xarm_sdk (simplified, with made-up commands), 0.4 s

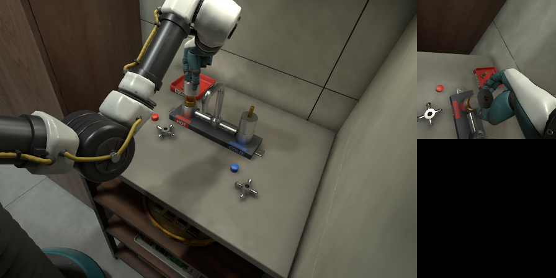R 603 -285 137, 0 0 -100, 77 63 0, 36, tips 15 20 124, 24 72 125, 6 71 125, -10 43 56, -22 42 51. Base. Camera 73 -540 500, 68 23 -70, 43 -90 11
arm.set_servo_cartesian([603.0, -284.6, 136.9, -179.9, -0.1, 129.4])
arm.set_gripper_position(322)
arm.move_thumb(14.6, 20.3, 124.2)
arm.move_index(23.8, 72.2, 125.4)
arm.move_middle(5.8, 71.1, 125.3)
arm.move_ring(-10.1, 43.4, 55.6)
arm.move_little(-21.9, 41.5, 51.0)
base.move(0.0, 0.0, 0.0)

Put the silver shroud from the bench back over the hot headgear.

arm.set_servo_cartesian([604.7, -284.0, 134.4, -180.2, 0.1, 129.6])
arm.set_gripper_position(193)
arm.move_thumb(16.0, 36.8, 121.1)
arm.move_index(22.6, 63.9, 124.1)
arm.move_middle(5.8, 64.6, 123.3)
arm.move_ring(-10.3, 43.7, 55.3)
arm.move_little(-21.5, 41.4, 51.3)
